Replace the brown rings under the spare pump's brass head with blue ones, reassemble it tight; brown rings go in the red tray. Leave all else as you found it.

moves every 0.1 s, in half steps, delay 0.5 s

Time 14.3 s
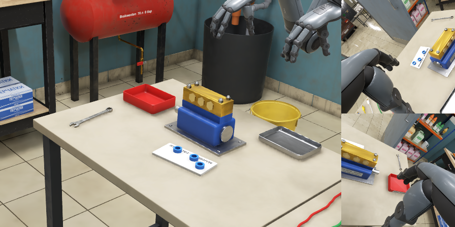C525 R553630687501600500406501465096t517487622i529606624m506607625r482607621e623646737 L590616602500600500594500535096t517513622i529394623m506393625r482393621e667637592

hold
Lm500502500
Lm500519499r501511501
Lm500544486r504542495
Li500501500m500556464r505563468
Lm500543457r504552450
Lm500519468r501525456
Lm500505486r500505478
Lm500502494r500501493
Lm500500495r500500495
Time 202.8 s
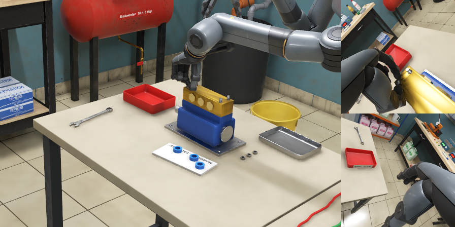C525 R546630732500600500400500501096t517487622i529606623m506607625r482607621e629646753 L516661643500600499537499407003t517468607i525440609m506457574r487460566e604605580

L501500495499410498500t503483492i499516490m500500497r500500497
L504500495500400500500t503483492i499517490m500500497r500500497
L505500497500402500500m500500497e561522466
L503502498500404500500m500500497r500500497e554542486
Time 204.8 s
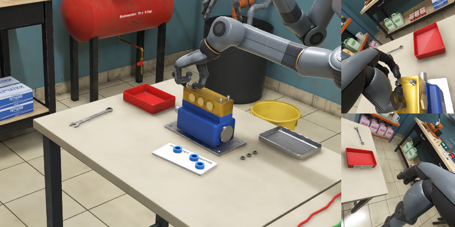C525 R547630732500600500400500501096t517487622i529606623m506607625r482607621e629646753 L517661642501600499592499461008t517471607i525437609m506457571r487460563e613616581

L500496504503594501500t500501500i500500499
L502498503502558499500t501496497i500507496m500500498r500500499
L501498502501512497500t502488493i499513491m500500497r500500497
L501500497499458498500t502487493
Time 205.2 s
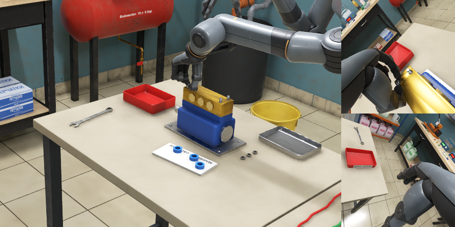C525 R546630732500600500400500501096t517487622i529606623m506607625r482607621e629646753 L517661642500600499543499410003t517468608i525440609m506457575r487460566e605605579

L500500496498416501500t502486493i499513493m500500497r500500497
L501500495498402501500t503486493m500500497r500500497
L502500496500402500500t505486493i499514493m500500497r500500497e560510459
L502500499500402500500t505486493i499515492m500500497r500500497e557538482
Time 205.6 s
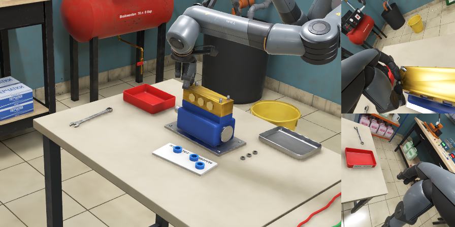C525 R546630732501600500400501501096t517487622i529606623m506607625r482607621e629646753 L516661643500600500491500400002t517467607i525442608m506457574r487460566e593604589

L503502498501400502500
L503502498501398502500t505484491i499515490m500500497r500499498
L503502498500398500500t504487494i499512493
L504502500500398500500t502496498i500504498m500500501r500500501
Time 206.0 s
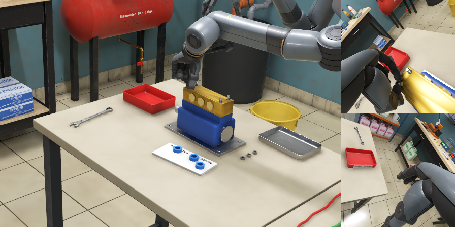C525 R547630732501600500400501501096t517487622i529606623m506607625r482607621e629646753 L516661643501600499548499412000t515466607i525443608m506456570r487460562e602605581

L504502500498406501500t500501500i500499500
L503500501498440501500t500502500
L503502501498476501500t500503500i500498500
L502502499500494500500t500504500i500497500
